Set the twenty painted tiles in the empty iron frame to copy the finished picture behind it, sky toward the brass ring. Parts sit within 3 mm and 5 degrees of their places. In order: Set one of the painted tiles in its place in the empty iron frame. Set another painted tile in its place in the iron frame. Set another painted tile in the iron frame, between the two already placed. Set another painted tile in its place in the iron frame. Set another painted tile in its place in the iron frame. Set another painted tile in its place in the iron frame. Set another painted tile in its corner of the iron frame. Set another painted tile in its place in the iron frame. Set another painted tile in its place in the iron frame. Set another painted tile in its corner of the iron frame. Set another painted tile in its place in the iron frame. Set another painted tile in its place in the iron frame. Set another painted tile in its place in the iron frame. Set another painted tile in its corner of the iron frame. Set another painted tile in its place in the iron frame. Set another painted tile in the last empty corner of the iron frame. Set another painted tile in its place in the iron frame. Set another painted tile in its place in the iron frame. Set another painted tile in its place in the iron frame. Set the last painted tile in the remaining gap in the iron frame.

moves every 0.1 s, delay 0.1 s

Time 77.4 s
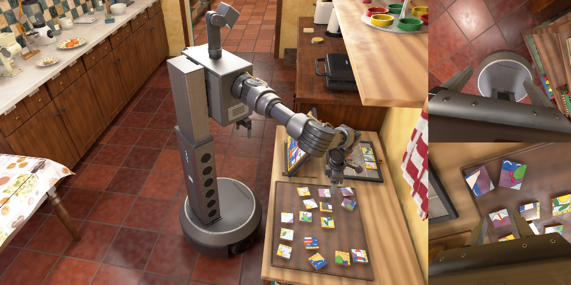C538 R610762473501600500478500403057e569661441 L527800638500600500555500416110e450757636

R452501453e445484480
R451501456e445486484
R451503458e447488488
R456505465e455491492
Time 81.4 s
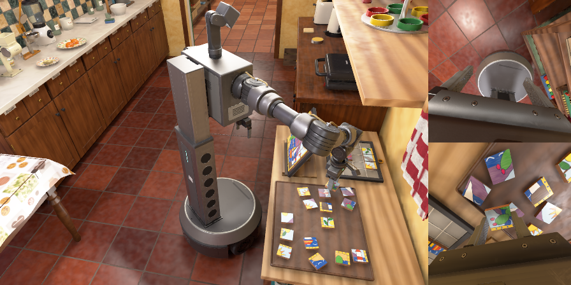C538 R621763488499600500429499430050e585665450 L527800638500600500555500416110e450757637

R536499564500520500500
R533499565500520500500
R532499566500520500500e547506554
R530500567500520499500
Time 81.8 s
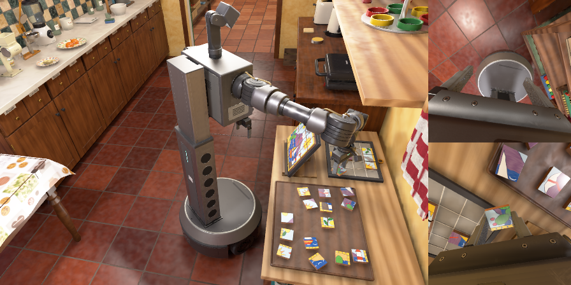C538 R635763512499600500413499451050e604669467 L527800638500600500555500416110e450757637

R530499567500521499500
R528500568500521500500
R528500568500520500500
R528501568500520500500
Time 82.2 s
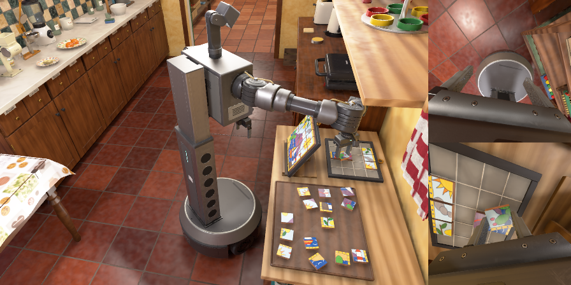C538 R646763537499600500403499476050e618671490 L527800638500600500555500416110e450757637

R527501566500520500500
R524503559500520500500
R521504550500520499500e510501557
R515507536500519499500e506498544
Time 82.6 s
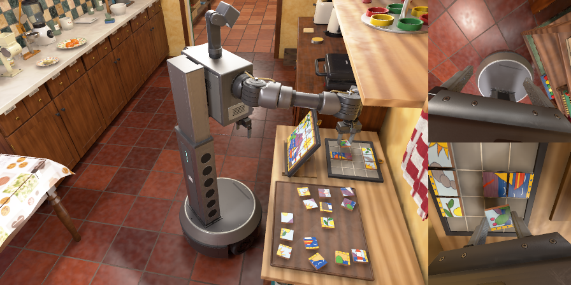C538 R656765560499600500400499503050e624674515 L527800638500600500555500416110e450757637

R512507524500517499500
R506509512500513499500
R502509504500508500500
R500507500500504500500
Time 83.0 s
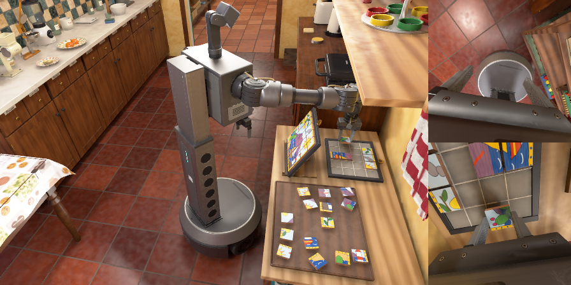C538 R660768567499600500402500521050e625675523 L527800638500600500555500416110e450757637

R500503500
R500501500
hold
hold
R500505499
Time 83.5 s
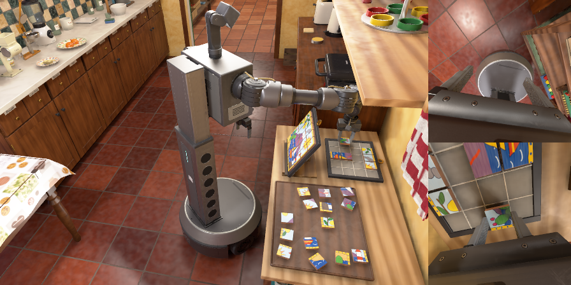C538 R660769567499600500402499522050e625676524 L527800638500600500555500416110e450757636

R500509499
R500511499500501500500
R500508500
R500505500
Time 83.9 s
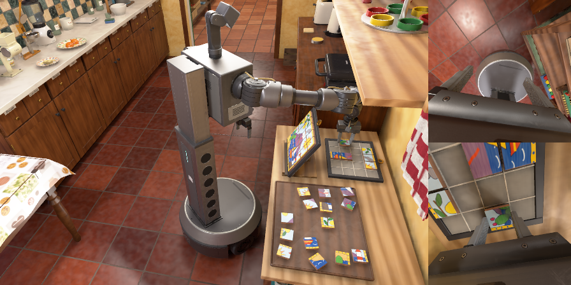C538 R660772566499600500403499523050e625678524 L527800638500600500555500416110e450757636

R500503500500500499511
hold
R500501500500500500500
R500500500
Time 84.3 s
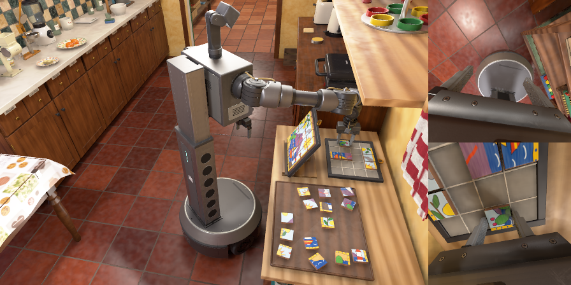C538 R660773566500600500403500523061e625678524 L527800638500600500555500416110e450757636

hold
hold
R500491500
R499482497
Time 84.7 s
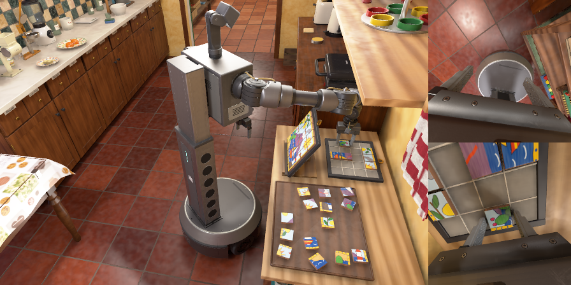C538 R660773566499600500403500523061e625678524 L527800638500600500555500416110e450757636

R494476486
R487476471500499500503e500481462
R479481453499499500500e496481447
R475487442
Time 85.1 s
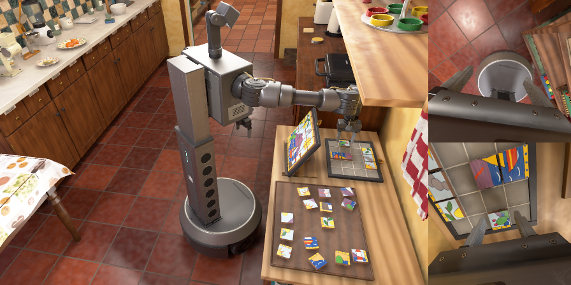C538 R656764557500600500402500522063e624671511 L527800638500600500555500416110e450757636

R472494435498499501500
R471497434
R470499434498499501500
R471499434
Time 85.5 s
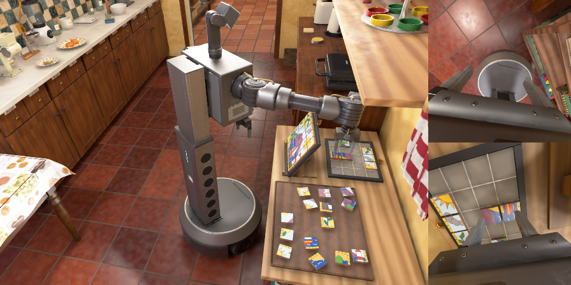C538 R644762533500600498402500521064e616669487 L527800638500600500555500416110e450757636

R471500434498499501500
R471500434498499501500
R471500435498499501500
R471500435498499500500
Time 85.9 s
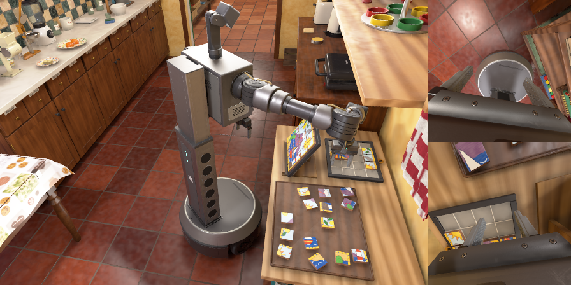C538 R633762508499600495402500520064e603668466 L527800638500600500555500416110e450757636

R471500435
R471500435498499500500
R472500435498499501500
R472499435e451493466 Le499500500
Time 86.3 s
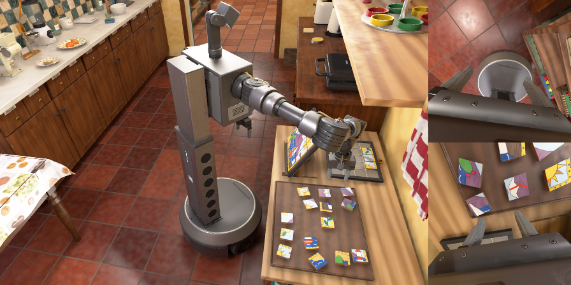C538 R621762483499600493402500518064e585665450 L527800638500600500555500416110e450757636

R471500434498499501500e449494469
R471500434e449494472
R471502434498499500500e453493478
R472503437e455492482
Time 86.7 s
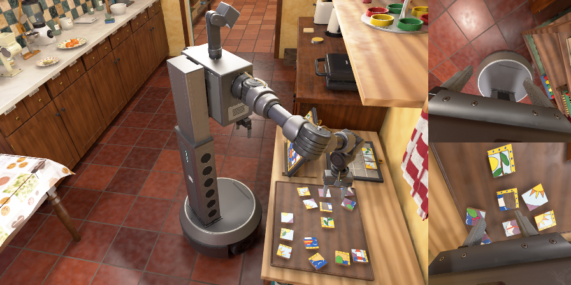C538 R610762459498600492402500517064e565662440 L527800638500600500555500416110e450757636

R475506445498499500500e464494487
R481507457
R488509472498499500500
R493510483
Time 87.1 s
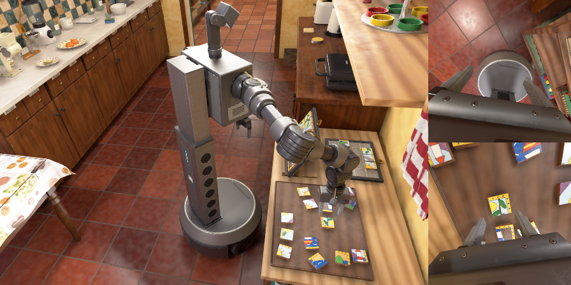C538 R601765441498599490401500516064e555660436 L527800638500600500555500416110e450757636

R497509493
R499507497499500500500
hold
hold
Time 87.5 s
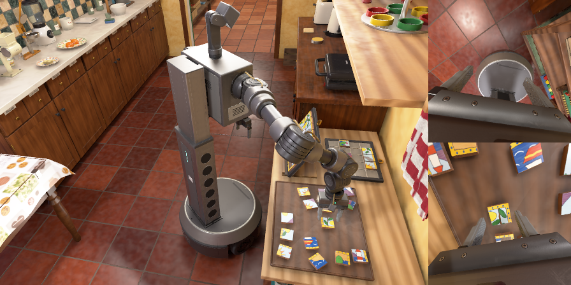C538 R601768439498599489401500516064e555661437 L527800638500600500555500416110e450757636

hold
R500506501
R500513501499500500500
R500516500
R500513500499500500483
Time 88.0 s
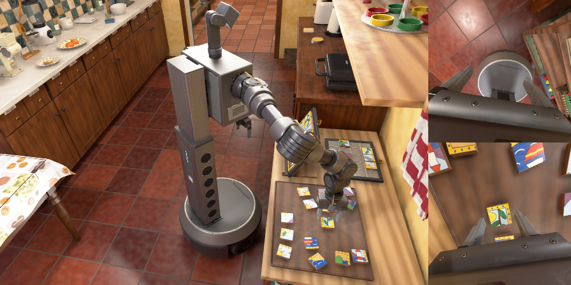C538 R600772439498599488401500516064e558662437 L527800638500600500555500416110e450757636

R500508500500501500500
R500504500
hold
R500501500500499500495
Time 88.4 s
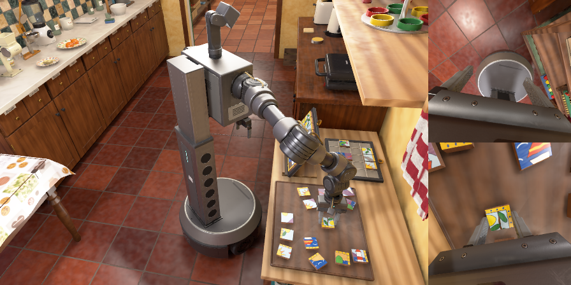C538 R601774439498599488401500517050e559662438 L527800638500600500555500416110e450757636

hold
hold
R500492500
R501483502500499500500
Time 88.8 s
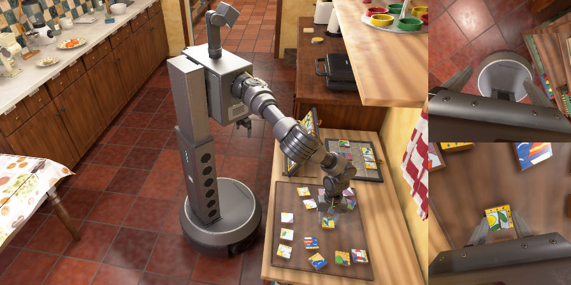C538 R601774439498599488401500516050e559662438 L527800638500600500555500416110e450757636

R508476512500493500500e494497498
R516476526500485500500
R527481541500475500500
R533488550500468501500
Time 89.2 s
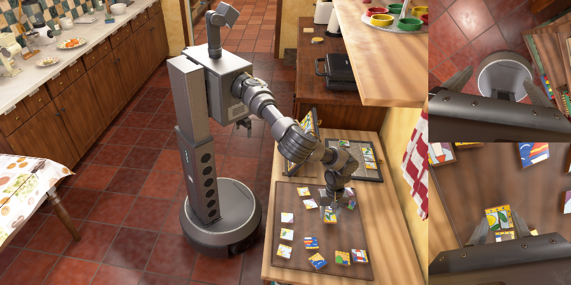C538 R605766445500599488400500504050e560661438 L527800638500600500555500416110e450757636

R537494555500464501500
R538497557500463500500
R537499556500463500500
R538500556500463500500
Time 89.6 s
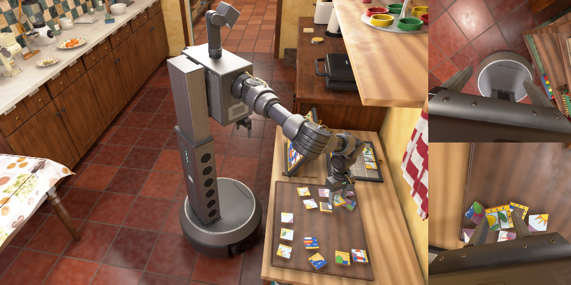C538 R619763465505599488409500458050e576663445 L527800638500600500555500416110e450757636

R538500556500463500500
R538500556500463499500
R537499556500464499500
R537499556500464499500
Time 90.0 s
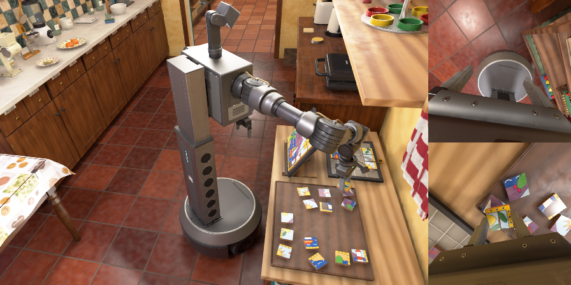C538 R634764486510599492440499420050e591666455 L527800638500600500555500416110e450757636

R537499556500463500500e538504537
R537500556500463500500e536502540
R538499556500463500500e535502544
R537500556500464500500
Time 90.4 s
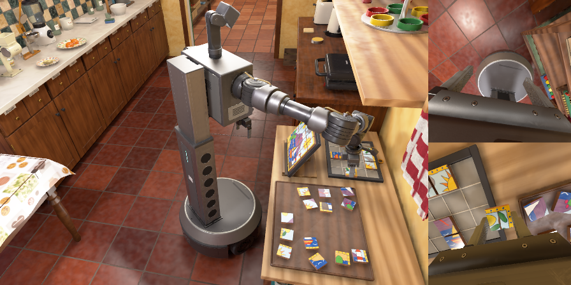C538 R649764507512599497484499401050e606668470 L527800638500600500555500416110e450757636

R537499556500464499500
R537500555500463499500
R537499556500463499500
R538500556500463500500
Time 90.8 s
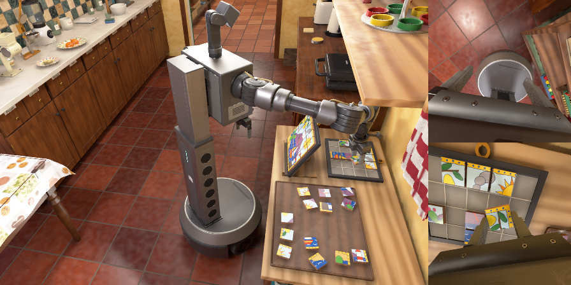C538 R663764528512599503532499405050e617670489 L527800638500600500555500416110e450756637

R537500556500463500500
R537501555500463499500
R534502551500463499500
R530504543500464499500
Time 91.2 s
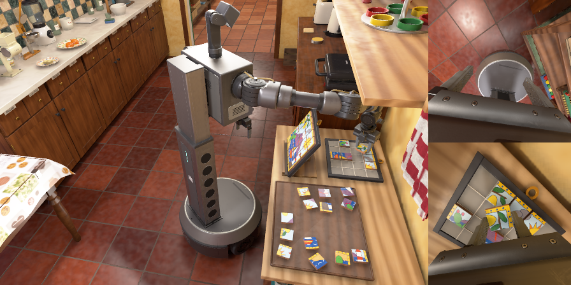C538 R678764549509599509572500431050e625671515 L527800638500600500555500416110e450756637

R523506532500466499500e502509568
R516508522500469499500e496513556
R509508510500477499500e496514536
R503508504500484500500e496511520
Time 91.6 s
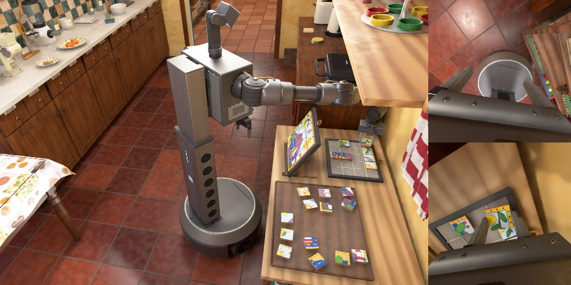C538 R686767560505599512595499468050e625676538 L527800638500600500555500416110e450757636

R501506499e497506506
R500504499500497500500e499503502
R500502499
hold
